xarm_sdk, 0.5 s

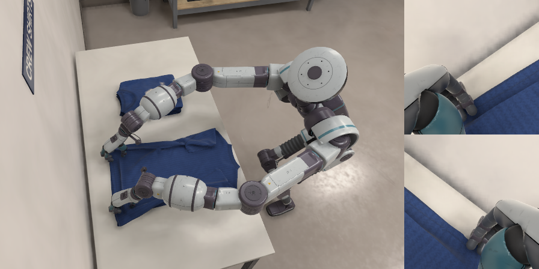R 1070 -140 22, 0 0 -100, 100 10 0, 41, tips 22 27 153, 30 88 154, 6 89 154. L 1072 146 22, 0 0 -100, -100 6 0, 38, tips 22 -28 154, 30 -87 154, 6 -87 154. Base. Camera 980 808 1509, -21 -53 -82, -96 29 6
right.set_servo_cartesian([1070.0, -140.3, 21.6, -179.8, -0.1, 95.6])
right.set_gripper_position(293)
right.move_thumb(21.6, 27.1, 153.1)
right.move_index(29.7, 87.7, 154.1)
right.move_middle(5.9, 89.2, 154.0)
left.set_servo_cartesian([1071.7, 145.5, 21.5, -179.8, -0.2, -93.3])
left.set_gripper_position(275)
left.move_thumb(21.5, -28.5, 153.6)
left.move_index(29.7, -87.4, 154.5)
left.move_middle(5.8, -87.4, 154.2)
base.move(0.0, 0.0, 0.0)

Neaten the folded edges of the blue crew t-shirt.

right.set_servo_cartesian([1077.7, -139.1, 19.9, -179.7, -0.1, 95.7])
right.set_gripper_position(442)
right.move_thumb(21.5, 18.9, 153.1)
right.move_index(29.8, 101.1, 154.3)
right.move_middle(6.4, 100.2, 154.1)
left.set_servo_cartesian([1080.0, 144.8, 19.2, -179.7, -0.1, -93.3])
left.set_gripper_position(407)
left.move_thumb(21.3, -19.6, 152.6)
left.move_index(30.0, -96.6, 153.5)
left.move_middle(5.8, -97.3, 154.0)
base.move(0.2, 0.0, 0.0)
